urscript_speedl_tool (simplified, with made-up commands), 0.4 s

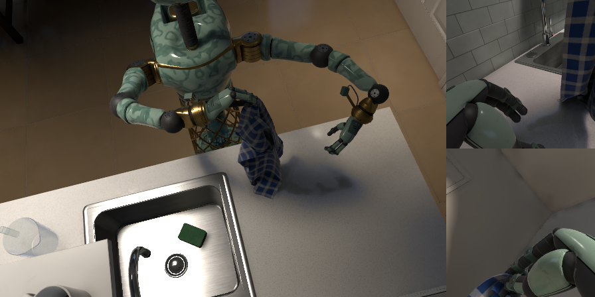R -18 786 480, 87 47 14, 46 -88 7, 0, tips 12 32 105, 18 42 105, 2 39 105. L 207 1096 505, -52 85 10, 22 2 97, 40, tips 13 -13 105, 18 -66 105, 4 -66 106. Camera 2182, -10 91 41, 99 11 0

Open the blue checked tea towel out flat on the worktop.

right: speedl(in_tool([-0.002, 0.175, -0.099, -0.66, 0.12, -0.04]), a=5)
right: rq_move(254)
right: set_thumb([0.000, 0.000, 0.000])
right: set_index([0.000, 0.000, 0.000])
right: set_middle([0.000, 0.000, 0.000])
left: speedl(in_tool([0.018, 0.022, -0.016, 0.08, 0.29, -0.19]), a=5)
left: rq_move(129)
left: set_thumb([0.000, 0.000, 0.000])
left: set_index([0.000, 0.000, 0.000])
left: set_middle([0.000, 0.000, 0.000])
